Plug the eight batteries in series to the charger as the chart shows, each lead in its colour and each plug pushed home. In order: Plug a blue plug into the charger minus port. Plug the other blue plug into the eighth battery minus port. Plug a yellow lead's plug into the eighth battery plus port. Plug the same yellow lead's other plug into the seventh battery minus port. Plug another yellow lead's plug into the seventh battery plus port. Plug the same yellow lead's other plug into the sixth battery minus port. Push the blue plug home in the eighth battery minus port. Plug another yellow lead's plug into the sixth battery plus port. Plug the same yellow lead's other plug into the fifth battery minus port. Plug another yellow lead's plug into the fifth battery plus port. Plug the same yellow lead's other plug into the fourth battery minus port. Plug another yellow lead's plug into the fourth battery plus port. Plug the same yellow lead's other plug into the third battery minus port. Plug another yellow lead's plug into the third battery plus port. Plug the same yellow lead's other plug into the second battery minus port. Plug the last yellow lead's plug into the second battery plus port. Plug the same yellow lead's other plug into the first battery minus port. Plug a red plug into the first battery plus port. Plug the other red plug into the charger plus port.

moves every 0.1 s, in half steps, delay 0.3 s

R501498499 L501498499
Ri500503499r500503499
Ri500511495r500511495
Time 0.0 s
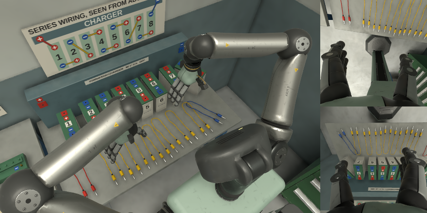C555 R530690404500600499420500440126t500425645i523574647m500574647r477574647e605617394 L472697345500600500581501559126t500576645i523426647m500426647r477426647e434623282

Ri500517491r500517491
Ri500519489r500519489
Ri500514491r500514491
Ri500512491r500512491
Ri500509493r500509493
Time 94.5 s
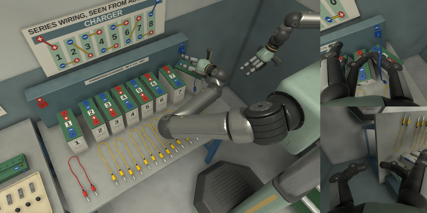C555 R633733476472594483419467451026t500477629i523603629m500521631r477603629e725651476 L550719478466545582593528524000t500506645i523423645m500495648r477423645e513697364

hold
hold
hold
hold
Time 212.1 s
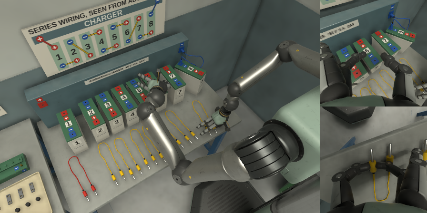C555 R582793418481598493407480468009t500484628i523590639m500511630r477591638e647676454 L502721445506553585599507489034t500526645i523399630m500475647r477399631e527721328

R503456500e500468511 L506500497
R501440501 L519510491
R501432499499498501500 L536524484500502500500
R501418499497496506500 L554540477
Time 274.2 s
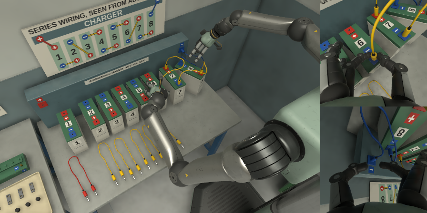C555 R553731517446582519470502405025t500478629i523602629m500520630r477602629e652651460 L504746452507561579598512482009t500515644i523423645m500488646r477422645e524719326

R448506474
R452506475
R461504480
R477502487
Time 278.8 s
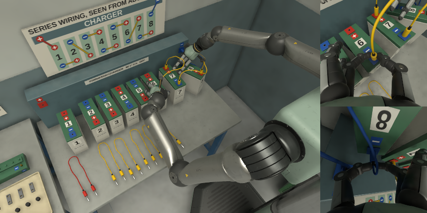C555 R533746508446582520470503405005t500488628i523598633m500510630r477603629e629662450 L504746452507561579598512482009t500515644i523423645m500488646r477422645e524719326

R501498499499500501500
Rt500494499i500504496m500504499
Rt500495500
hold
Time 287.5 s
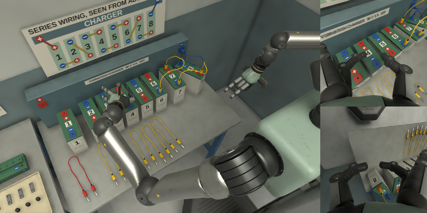C555 R603733437472594483419467451024t500478629i523603629m500520630r477602629e695648439 L457724423506554584599506489033t500526645i523397629m500475646r477399630e491710305

hold
hold
hold
hold
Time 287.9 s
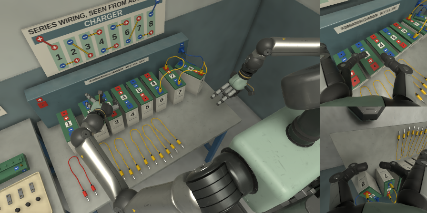C555 R588733428472595484419467451024t500478629i523603629m500520630r477602629e681648429 L442724414506554584599506489033t500526645i523397629m500475646r477399630e476710296

hold
hold
hold
hold
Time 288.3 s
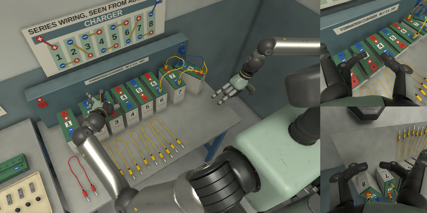C555 R590733429471594483419467451024t500478629i523603629m500520630r477602629e681648429 L444723415506554584599506489033t500526645i523397629m500475646r477399630e476710296

hold
R487510491
R467522477501498499500
R449536467503496497500
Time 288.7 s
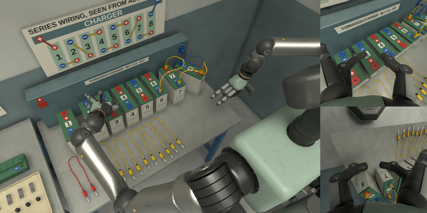C555 R589733428472594483419467451024t500478629i523603629m500520630r477602629e681648429 L442724414506554584599506489033t500526645i523397629m500475646r477399630e476710296

R435544459504496496500
R425552452504496496500
R422554449504496496500e394528530
R420556448504496496500
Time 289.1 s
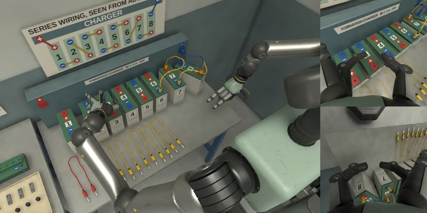C555 R581739423473595484420469449024t500478629i523603629m500520630r477602629e668652435 L443723414506554584599506489033t500526645i523397629m500475646r477399630e476710296

R420556448503496497500
R419558447503496497500
R420556448504496496500
R420556448504496496500
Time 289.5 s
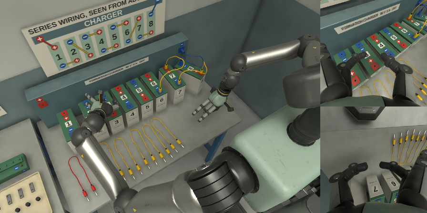C555 R566750414477596485420473447024t500478629i523603629m500520630r477602629e651657439 L443723414506554584599506489033t500526645i523397629m500475646r477399630e476710296

R420556448504496496500e389536476
R423556451503496497500e395534469
R427558455504496498500e405538461
R451564468e433540463
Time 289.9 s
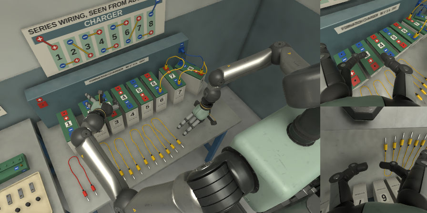C555 R546764402482597486421477443024t500478629i523603629m500520630r477602629e620669437 L443724414506554584599506489033t500526645i523397629m500475646r477399630e476710296

R475568480501498499500
R493556493
R501542499
R501520501
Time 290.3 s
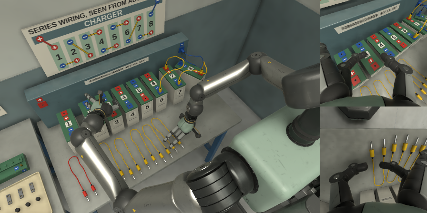C555 R532778393484598488422480441024t500478629i523603629m500520630r477602629e604677429 L442724414506554584599506489033t500526645i523397629m500475646r477399630e476710296

R503506500
hold
hold
hold
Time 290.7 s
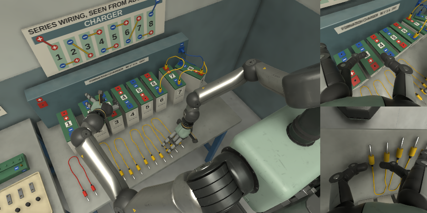C555 R531786393485598488422481441024t500478629i523603629m500520630r477602629e603680427 L443724414506554584599506489033t500526645i523397629m500475646r477399630e476710296

hold
R504498501
R506498500
R506498500
hold
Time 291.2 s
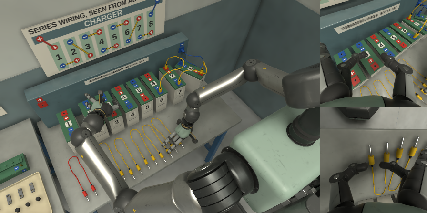C555 R531786393485598488422480441024t500478629i523603629m500520630r477602629e604680427 L443724414506554584599506489033t500526645i523397629m500475646r477399630e476710296

R503498500
hold
R501502499
R500514500
R499526499500498500500
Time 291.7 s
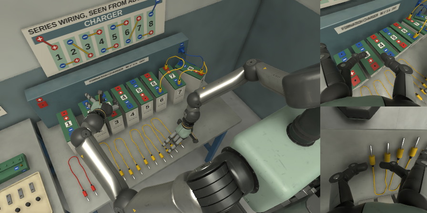C555 R532786393485598488422480441024t500478629i523603629m500520630r477602629e604680427 L443724414506554584599506489033t500526645i523397629m500475646r477399630e476710296

R500526497
R501522499501498501500
R503520500
R501516499
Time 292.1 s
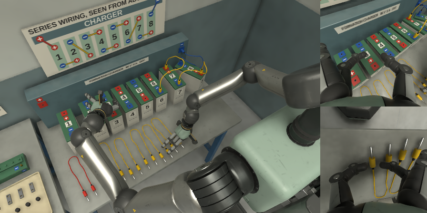C555 R531790393485598488422481440024t500478629i523603629m500520630r477602629e603683426 L443724414506554584599506489033t500526645i523397629m500475646r477399630e476710296

hold
Rt500499501
R503502500
hold
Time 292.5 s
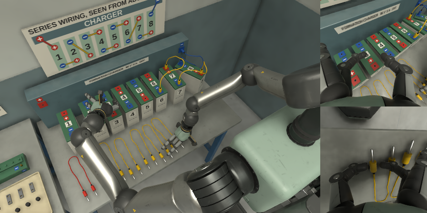C555 R531793393485598488423481440024t500479628i523603629m500520630r477602629e603685425 L443723414506554584599506489033t500526645i523397629m500475646r477399630e476710296

Rt500499502
R503498500
Rt500502501m500497500
R503498500t500504501m500495500
Rt500504500
Rt500504500m500495500
Rt500503500m500495500
Rt500503500m500495500
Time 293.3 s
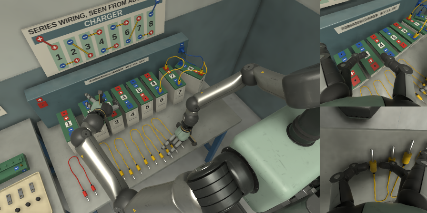C555 R531793393485598488423481440021t500480629i523603629m500518630r477602629e603685425 L443724414506554584599506489033t500526645i523397629m500475646r477399630e476710296

Rt500503500m500495500
Rt500501499m500496498r500499501
Rt500504496i500497503m500491494r500495504
Rt500508494i500493506m500486490r500494505
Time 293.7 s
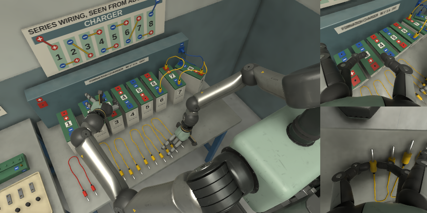C555 R531793393484598488423481440012t500483629i523603629m500513631r477602629e603685425 L443723414506554584599506489033t500526645i523397629m500475646r477399630e476710296

Ri500492506m500487492r500494505
Rt500509495i500493506m500487493r500494505
Rt500509496i500494505r500493505
Ri500493504r500493505
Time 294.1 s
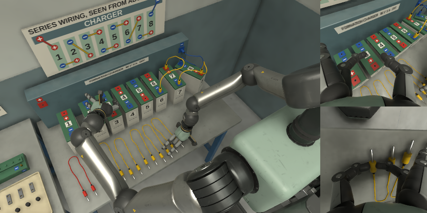C555 R531793393484598488423481440009t500484628i523599633m500511629r477598633e603685425 L443724414506554584599506489033t500526645i523397629m500475646r477399630e476710296

Rm500486493r500493504
Ri500497502r500493504
R501490499m500486492r500493504
R503470500r500493504
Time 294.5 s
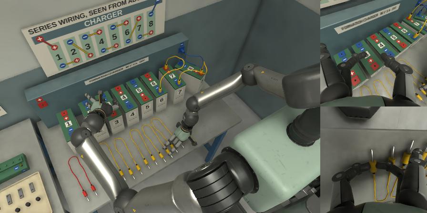C555 R531793393484598488423481440009t500485628i523587641m500511630r477590639e603685425 L443724414506554584599506489033t500526645i523397629m500475646r477399630e476710296

R503450500r500493503 L508502497
R501438499499500501500e506466520 L525512491
R501428496497502503500e508462521 L545524484500502500500
R503414494496504507500e519458526 L559534478
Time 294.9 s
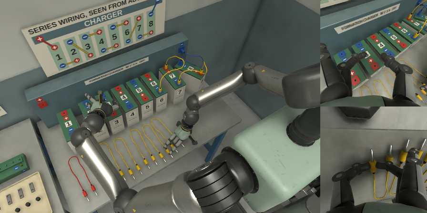C555 R531789393484598488423480440009t500485628i523586642m500511630r477582643e603683426 L443724414506554584599506489033t500526645i523397629m500475646r477399630e476710296

R504402493493504510500 L568542473501502501500
R502396491493504510500 L574544473
R501392493493504510500 L577546473500504500500
R502392491490504510500 L575546474
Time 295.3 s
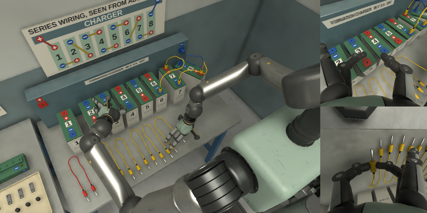C555 R531772392480597486422476442009t500485628i523586642m500511630r477578644e607675431 L452730410507554584599506488033t500526645i523397629m500475646r477399630e481715291

R501390490489506512500e532452519 L577548473500502500500
R501390490492506512500e530450517 L577546473501502501500
R500390492492504512500e526452513 L575546472501504501500
R502390491492504512500e532454513 L577548473500504500500
